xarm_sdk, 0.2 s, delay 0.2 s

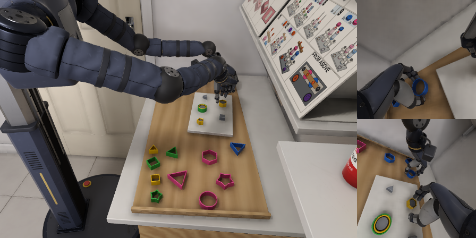R 633 110 79, 1 1 -100, 69 73 1, 41, tips 15 19 125, 24 75 125, 7 75 125, -10 41 59, -22 41 53. L 709 272 28, 0 0 -100, -100 7 0, 45, tips 15 -15 124, 24 -75 125, 6 -76 125, -10 -40 66, -21 -39 59. Base. Camera 336 -756 660, 10 78 -62, 99 -13 0
right.set_servo_cartesian([632.6, 110.5, 79.3, 179.2, -0.1, 136.8])
right.set_gripper_position(366)
right.move_thumb(14.8, 18.8, 124.6)
right.move_index(24.1, 75.1, 125.3)
right.move_middle(6.5, 75.1, 125.0)
right.move_ring(-9.9, 41.4, 58.6)
right.move_little(-21.5, 40.6, 53.3)
left.set_servo_cartesian([709.4, 271.9, 28.5, -180.0, 0.1, -93.9])
left.set_gripper_position(400)
left.move_thumb(15.3, -15.2, 124.5)
left.move_index(23.7, -74.8, 125.3)
left.move_middle(6.0, -75.9, 125.3)
left.move_ring(-9.9, -40.2, 65.9)
left.move_little(-21.4, -39.0, 59.5)
base.move(0.0, 0.0, 0.0)

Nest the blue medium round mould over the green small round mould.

right.set_servo_cartesian([552.7, 51.7, 82.4, 179.4, -0.5, 145.6])
right.set_gripper_position(379)
right.move_thumb(14.9, 17.6, 124.6)
right.move_index(24.0, 74.6, 125.3)
right.move_middle(6.6, 74.6, 124.9)
right.move_ring(-9.8, 40.7, 64.1)
right.move_little(-21.4, 39.7, 58.0)
left.set_servo_cartesian([708.7, 271.3, 30.5, -180.0, 0.1, -93.9])
left.set_gripper_position(376)
left.move_thumb(15.1, -16.0, 124.6)
left.move_index(23.8, -73.2, 125.4)
left.move_middle(7.0, -73.2, 125.4)
left.move_ring(-9.9, -40.1, 65.8)
left.move_little(-20.8, -39.2, 58.9)
